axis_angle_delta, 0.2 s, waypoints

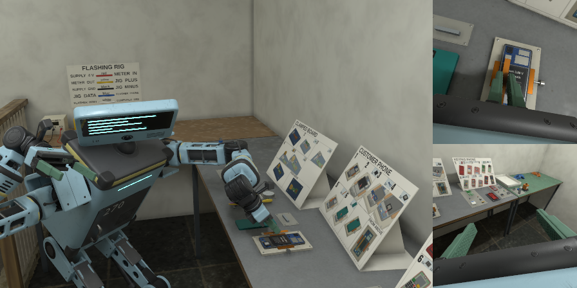R 377 -378 1171, 95 6 -30, 17 -92 35, 110. L 665 169 850, 42 45 -79, 72 -70 -1, 10. Base. Camera 1224 -974 1540, -55 79 -29, 83 56 -3

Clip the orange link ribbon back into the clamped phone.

right position: 0.0 0.0 0.0
left position: 0.4 -0.3 -0.8; rotation: 0.40 -0.91 -0.13 0.3; gripper: 0.0
base: 0.0 0.0 0.0
